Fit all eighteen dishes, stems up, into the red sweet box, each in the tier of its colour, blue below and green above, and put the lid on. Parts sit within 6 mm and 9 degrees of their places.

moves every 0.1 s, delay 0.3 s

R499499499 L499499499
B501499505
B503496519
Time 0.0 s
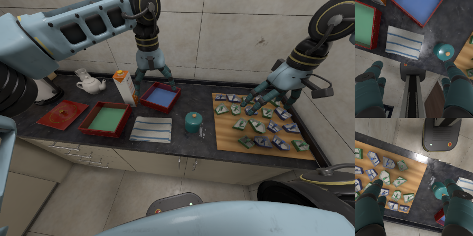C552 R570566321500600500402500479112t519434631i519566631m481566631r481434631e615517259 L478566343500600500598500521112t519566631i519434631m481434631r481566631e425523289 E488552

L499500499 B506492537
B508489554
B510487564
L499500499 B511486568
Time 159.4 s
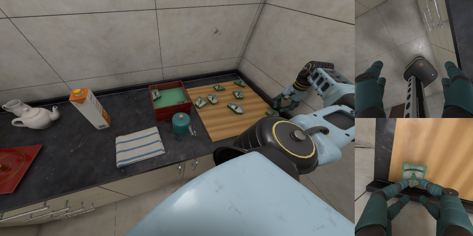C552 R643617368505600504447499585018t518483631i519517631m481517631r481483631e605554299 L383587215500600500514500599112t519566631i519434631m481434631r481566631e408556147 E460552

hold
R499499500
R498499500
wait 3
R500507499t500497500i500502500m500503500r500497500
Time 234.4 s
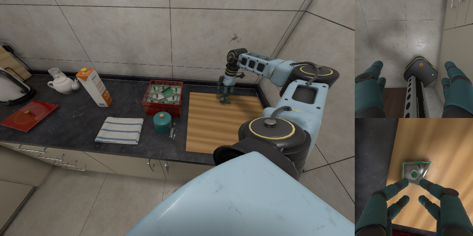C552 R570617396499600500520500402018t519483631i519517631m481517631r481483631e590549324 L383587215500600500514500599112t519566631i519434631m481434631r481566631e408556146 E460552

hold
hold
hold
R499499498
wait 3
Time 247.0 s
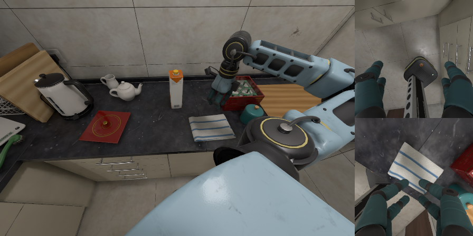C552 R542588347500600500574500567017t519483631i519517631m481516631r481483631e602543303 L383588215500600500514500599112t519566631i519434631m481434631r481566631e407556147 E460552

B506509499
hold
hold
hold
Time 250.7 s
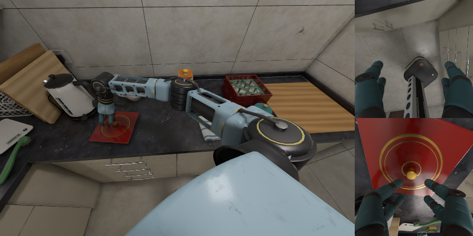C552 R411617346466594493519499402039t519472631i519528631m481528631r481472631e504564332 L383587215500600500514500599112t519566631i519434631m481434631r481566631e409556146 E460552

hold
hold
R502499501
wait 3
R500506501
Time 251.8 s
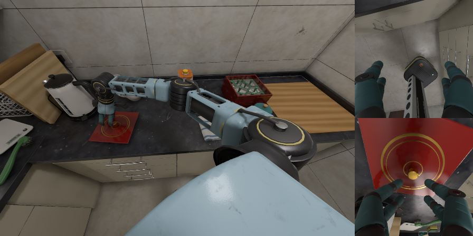C552 R410619347466594493519500402039t519472631i519528631m481528631r481472631e503565332 L383587215500600500514500599112t519566631i519434631m481434631r481566631e409556146 E460552

hold
hold
hold
hold
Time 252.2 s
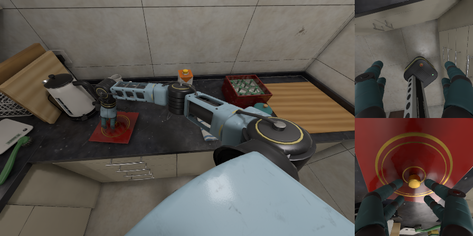C552 R410625347466594493519500402039t519472631i519528631m481528631r481472631e502567330 L383587215500600500514500599112t519566631i519434631m481434631r481566631e409556146 E460552

Rt500512500i500488500m500489500r500512500
hold
Rt500511500i500489500m500489500r500512500
Rt500503499i500494498m500495499r500506498
Rt500512494i500479490m500482492r500518491
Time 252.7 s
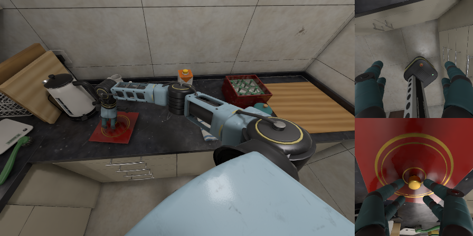C552 R410625347466594494519500402023t519481631i519520631m481521631r481480631e503567330 L383587215500600500514500599112t519566631i519434631m481434631r481566631e409556146 E460552

Rt500521489i500467481m500471484r500529483
hold
Rt500522490i500467482m500481489r500519489
R503492499
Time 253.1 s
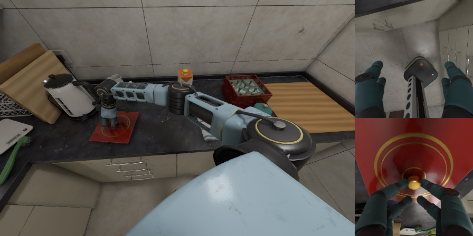C552 R410625347466594494519500402017t519484630i519517631m481506626r481495626e503567330 L383587215500600500514500599112t519566631i519434631m481434631r481566631e409556146 E460552

R505482499m500482490r500517490
R517474498t499521491i500468483
R538471496t499520491m500483490r500516490
R559473495i500469484r500516491
R572476493i500470484m500484491r500515491
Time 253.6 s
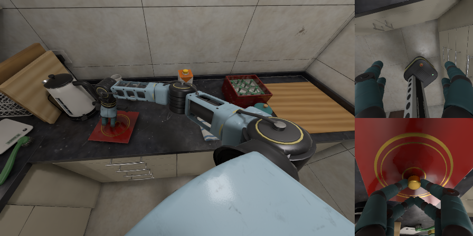C552 R411621347465594494519500402017t519484630i519517631m481506626r481496626e505566332 L383587215500600500514500599112t519566631i519434631m481434631r481566631e409556146 E460552

R577479492t500519492i500470485
R578480491r500515492
R577480491m500485492
R577480491
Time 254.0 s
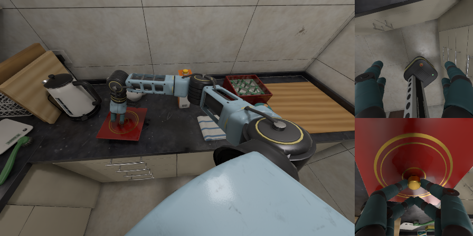C552 R431613345465593494518501402017t518484630i519517631m481506626r481496626e527565341 L383587214500600500514500599112t519566631i519434631m481434631r481566631e409556146 E460552

R577480492t500518492i500471485r500514492
R578481492
R578481492500499499500
R578481492t500517493i500472486m500486492r500513492
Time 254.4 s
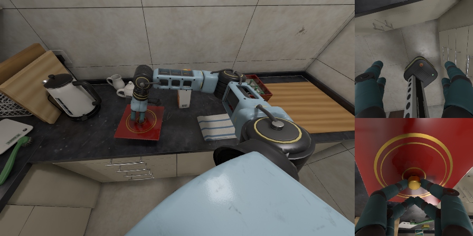C552 R456607342465593494518501402017t518484630i519518631m481507627r481496626e552562343 L383587215500600500514500599112t519566631i519434631m481434631r481566631e409556146 E460552

R577480493
R577481494
R577481496
R577481497
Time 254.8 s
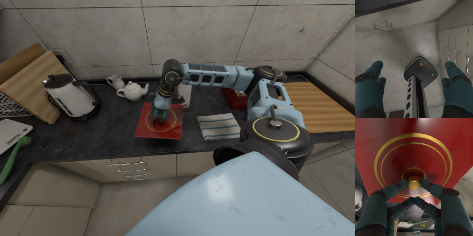C552 R481601340464593494518501402017t518484630i519518631m481507627r481496626e577555335 L383587215500600500514500599112t519566631i519434631m481434631r481566631e408556146 E460552

R577480499e551471432
R577479501
R577479503499500499500
R577480504499502499500
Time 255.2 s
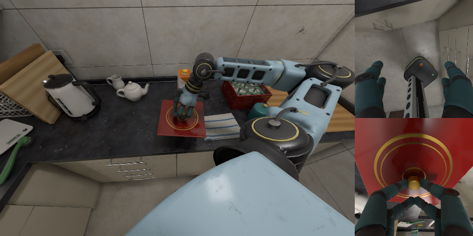C552 R506595339465593494519501402017t518484630i519518631m481507627r481496626e597543315 L383587215500600500514500599112t519566631i519434631m481434631r481566631e408556146 E460552

R576480506499507499500
R576480508500516499500e511494437
R576481513500523499500e506498446
R576483519500528499500t501517493i499472486m500486493r500513493
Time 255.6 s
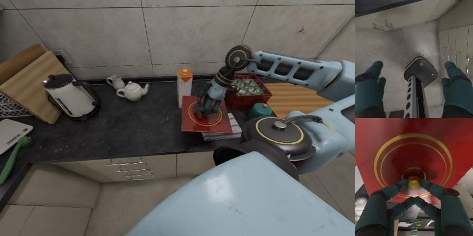C552 R531588340465593495516500401017t518484630i519518631m481507627r481496626e607538292 L383587215500600500514500599112t519566631i519434631m481434631r481566631e408556147 E460552

R573487527500530499500i499472486
R570492536500531499500i499472486
R565496546500532499500t500517493i499472486e499495505
R559498555500532499500i499472487m500487493e499496521
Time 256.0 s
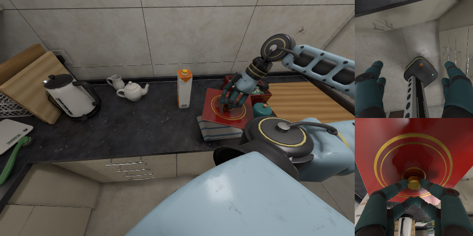C551 R555583346465593505488500401017t519484630i519518631m481507627r481496626e608537276 L383587215500600500514500599112t519566631i519434631m481434631r481566631e408556147 E460552

R553499563500532499500i499473487r500512493e498497534
R547499567500532499500i499473487e496497542
R543499570500532499500t500516494i499473487e493499548
R541499571501532499500i499473487e490502550
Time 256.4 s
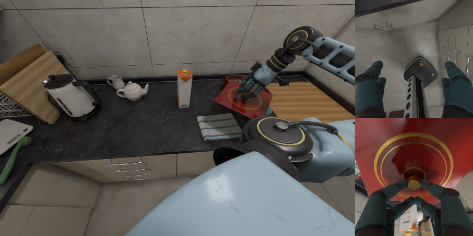C552 R576582363468593516454499411017t519484630i519518631m481507627r481496626e608536280 L383587215500600500514500599112t519566631i519434631m481434631r481566631e408556147 E460552

R540499571501532498500i499473487
R540499571501533498500i499473487m500488493
R537507566501532499500i499474488m500488494r500511494
R533521558501529499500i499474488
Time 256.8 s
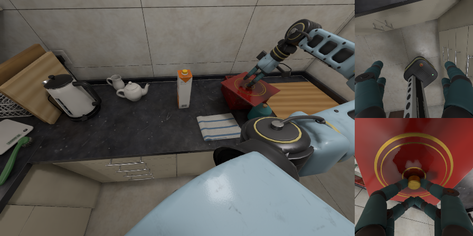C552 R590583386476594525426499433017t519484630i519517631m481507627r481496626e605536297 L383588215500600500514500599112t519566631i519434631m481434631r481566631e408556146 E460552

R525531543501523499500t499516494i499475488m500489494
R517533527501516499500t499515494i499475488r500510494
R510525514i499475488
Rt500515494i499475489r500510495
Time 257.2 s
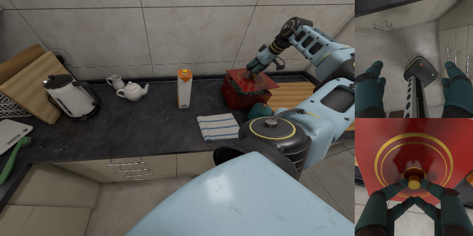C552 R601588406485594531408499460017t519484630i519517631m481507627r481496627e597541314 L383587215500600500514500599112t519566631i519434631m481434631r481566631e408556146 E460552

R502504500i499475489
R500500499500501499500i499475489
Ri499475489
Ri499475489m500490495
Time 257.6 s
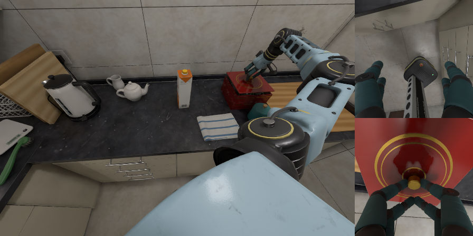C552 R604594410488594533406499467017t519484631i519517631m481507627r481495627e595543317 L383587215500600500514500599112t519566631i519434631m481434631r481566631e408556146 E460552

R500498498i499476489r500510495
R500500497501501499500i499476489
R501502497501502498500i499476489
R501504497i498476489r500509495
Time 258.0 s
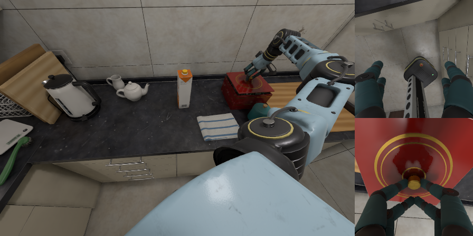C552 R604595411489594533405500467018t519484631i519517631m481507627r481495627e595543318 L383587215500600500514500599112t519566631i519434631m481434631r481566631e408556146 E460552

R500504498t500514494i498476489
R498502497i498476489
R497500496i498476489
R497500495i498476489r500510495
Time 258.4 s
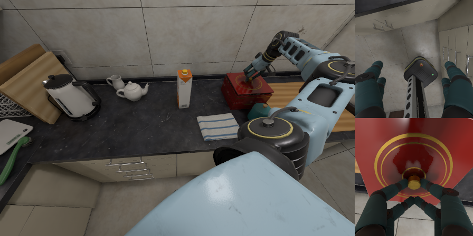C552 R604597410491594533405502469018t519484630i519517631m481507627r481495627e596543317 L383587215500600500514500599112t519566631i519434631m481434631r481566631e408556146 E460552

R499501496499500500500i498476489
R500503498498500501500t500515494i498475488
R500504500497500502500i498475488
R500503499498500502500i498475488
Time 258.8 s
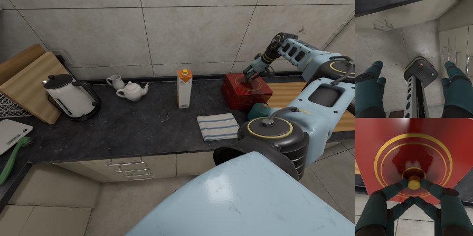C552 R604597409491594534405502469018t519484630i519517631m481507627r481495627e596542316 L383587215500600500514500599112t519566631i519434631m481434631r481566631e408556146 E460552

R500500499i498476488
Ri498476488
Ri498476488
Ri498476488m500489494r500510494
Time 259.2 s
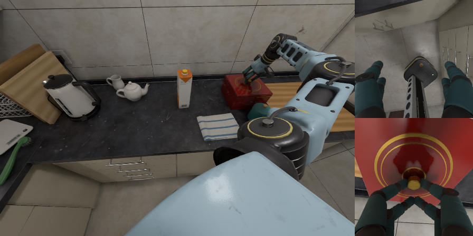C552 R604599410489594531405499469017t519483631i519517631m481507627r481495627e595543318 L383587215500600500514500599112t519566631i519434631m481434631r481566631e408556146 E460552

Ri498475488
R500500499t500508497i499487495m500495497r500505497
Rt500501500i500501500m500500501r500500501
Rt500498500i500502500m500502500r500498500
Rt500496500i500504500m500504500r500496500
Rt500490500i500510500m500513501r500486502
Rt500489500i500510500m500515503r500483503
Rt500494500i500506500m500514503r500484503
Rm500509502r500489502
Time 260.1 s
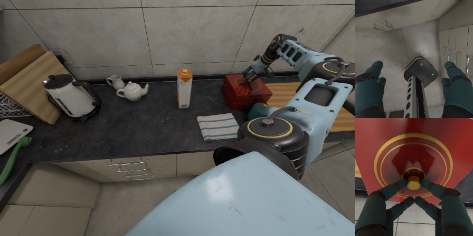C552 R604599410489594531405499469028t519478631i519522631m481512628r481490628e595544318 L383588215500600500514500599112t519566631i519434631m481434631r481566631e408556146 E460552

Rm500506501
hold
hold
Rr500499500
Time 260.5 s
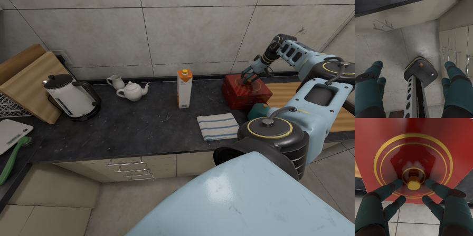C552 R604599410489594531405499469040t519472631i519528631m481526631r481474631e595544318 L383588215500600500514500599112t519566631i519434631m481434631r481566631e408556146 E460552

R500491498
R499477498
R494464488
R485456470e519481467
R476456451e526474447
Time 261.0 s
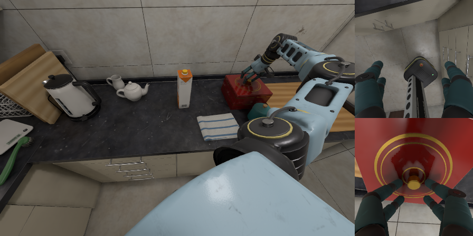C552 R604597410489594531405499469040t519472631i519528631m481527631r481473631e595543318 L383587215500600500514500599112t519566631i519434631m481434631r481566631e408556146 E460552

R471460437e526473437
R471468437e519476441
R475476446e512483453
R482485463e507492467
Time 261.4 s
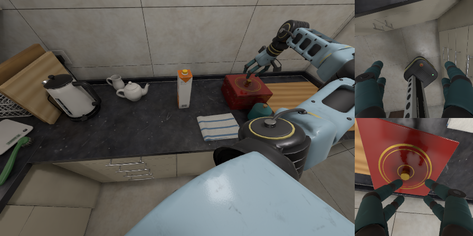C552 R598583398490594532405500469040t519472631i519528631m481527631r481472631e602536304 L383588215500600500514500599112t519566631i519434631m481434631r481566631e408556146 E460552

R490492480e503496483
Re501499494
hold
hold
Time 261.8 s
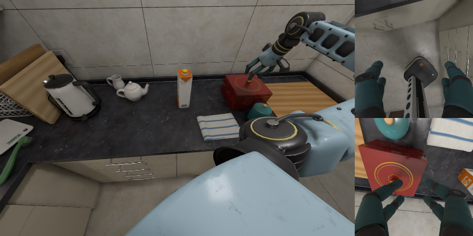C551 R591576384489594532405500469040t519472631i519528631m481527631r481472631e605531291 L383587215500600500514500599112t519566631i519434631m481434631r481566631e408556147 E460552

hold
hold
hold
R499499499
hold
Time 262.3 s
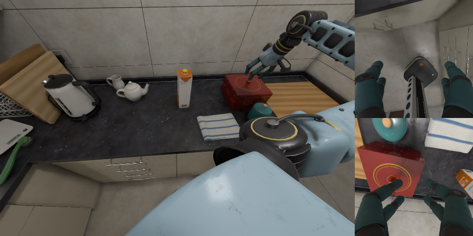C552 R591576383489594531405499469040t519472631i519528631m481527631r481472631e605531290 L383587215500600500514500599112t519566631i519434631m481434631r481566631e408556147 E460552

hold
R499500499
hold
R500500499
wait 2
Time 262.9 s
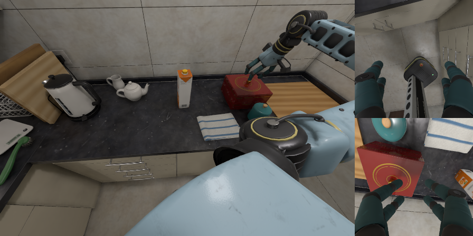C552 R590576383489594531405499469040t519472631i519528631m481527631r481472631e605531290 L383587215500600500514500599112t519566631i519434631m481434631r481566631e408556147 E460552

hold
hold
hold
hold
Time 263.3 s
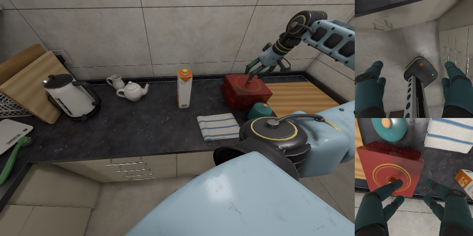C552 R590576383489594531405499469040t519472631i519528631m481527631r481472631e605531290 L383587215500600500514500599112t519566631i519434631m481434631r481566631e408556147 E460552

hold
hold
hold
hold
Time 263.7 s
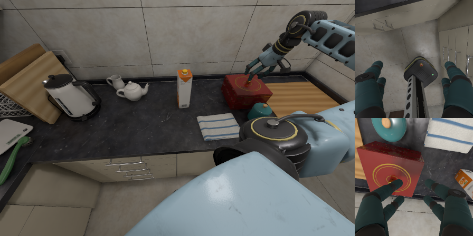C552 R590576383489594531405499469040t519472631i519528631m481527631r481472631e605531290 L383587215500600500514500599112t519566631i519434631m481434631r481566631e408556147 E460552

done
